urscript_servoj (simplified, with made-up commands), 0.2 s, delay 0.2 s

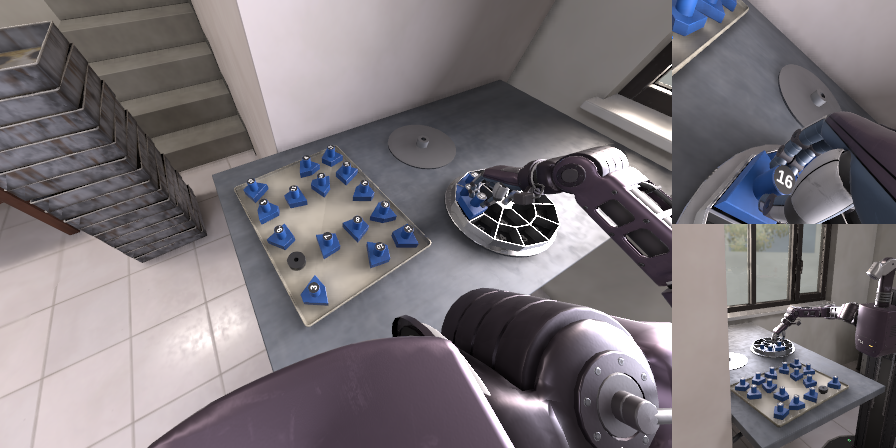R joints 117 119 -115 115 78 -58 -1, 320 -474 84, 0 -1 -100, 100 -2 0, 19, tips 13 24 105, 20 56 105, 5 54 105, -8 35 49, -18 34 45. Torso joints 624. Base. Head -20 57. Camera 115 -27 511, 51 -18 -84, -34 -94 0
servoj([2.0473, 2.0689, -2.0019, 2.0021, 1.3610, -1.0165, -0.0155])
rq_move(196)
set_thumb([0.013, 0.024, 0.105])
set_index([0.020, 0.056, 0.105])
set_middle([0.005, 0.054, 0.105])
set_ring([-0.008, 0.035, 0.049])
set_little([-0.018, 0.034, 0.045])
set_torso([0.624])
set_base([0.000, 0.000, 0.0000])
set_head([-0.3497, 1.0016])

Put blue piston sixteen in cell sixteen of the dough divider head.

servoj([2.0615, 2.0747, -2.0808, 1.9847, 1.3290, -0.9564, -0.0224])
rq_move(243)
set_thumb([0.014, 0.030, 0.103])
set_index([0.020, 0.054, 0.105])
set_middle([0.005, 0.051, 0.104])
set_ring([-0.008, 0.035, 0.050])
set_little([-0.018, 0.034, 0.044])
set_torso([0.623])
